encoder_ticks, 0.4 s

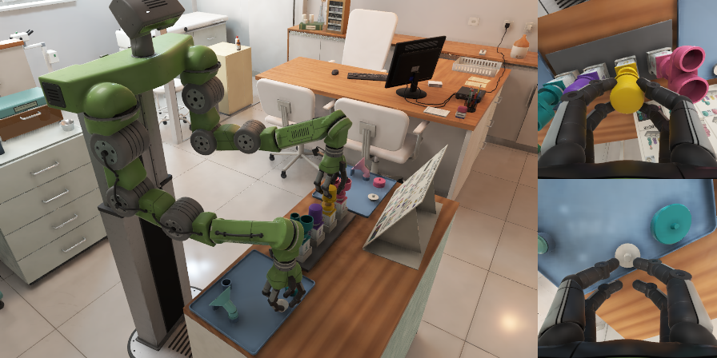R joints -4 -2 66 40 132 131 87, 546 -169 54, 0 0 -100, 65 76 -1, 18, tips 18 -18 144, 18 16 143, -18 15 144, -18 -15 143. L joints 5 0 89 25 117 151 -3, 544 239 181, 0 0 -100, 43 90 0, 25, tips 20 19 146, 18 -22 146, -18 -20 145, -18 20 146. Torso joints 753. Base. Camera 828 -850 952, -36 76 -55, 90 43 -1
2006,2022,2799,2506,3551,3538,3032,18,18,-18,144,18,16,143,-18,15,144,-18,-15,143,2107,2052,3056,2330,3384,3766,2010,25,20,19,146,18,-22,146,-18,-20,145,-18,20,146,753,0,0,2048

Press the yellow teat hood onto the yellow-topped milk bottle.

2007,2026,2762,2518,3575,3501,3056,25,18,-21,147,18,21,146,-18,21,146,-18,-21,146,2111,2016,3022,2392,3417,3730,2037,10,18,-3,136,20,12,130,-16,11,130,-16,-12,130,753,0,0,2048
